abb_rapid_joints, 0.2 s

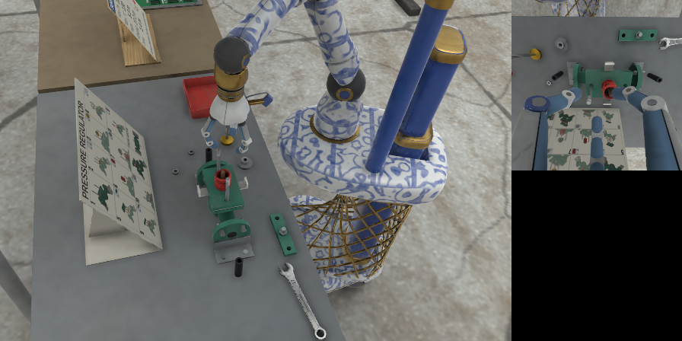R joints 4 23 67 94 -21 77 -18, 348 314 253, 0 0 -100, 9 100 0, 53, tips 0 -34 147, 30 17 147, -30 18 147. Torso joints 528. Base. Camera 221 1095 1063, 4 -65 -76, -99 -14 7
MoveAbsJ [3.5,22.7,66.5,94.2,-21.3,77.3,-18.4], vmax, fine, tool0;
g_MoveTo 52.8;
Set_thumb [0.0,-34.4,146.9];
Set_index [30.0,16.9,146.8];
Set_middle [-29.6,17.6,147.0];
Set_torso [527.9];
Set_base [0.0,0.0,0.0];

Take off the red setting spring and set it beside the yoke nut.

MoveAbsJ [-5.7,28.6,62.5,89.6,-25.9,77.4,-13.5], vmax, fine, tool0;
g_MoveTo 52.7;
Set_thumb [0.0,-34.0,146.9];
Set_index [30.6,17.4,146.5];
Set_middle [-29.7,17.8,147.0];
Set_base [0.1,0.0,0.0];
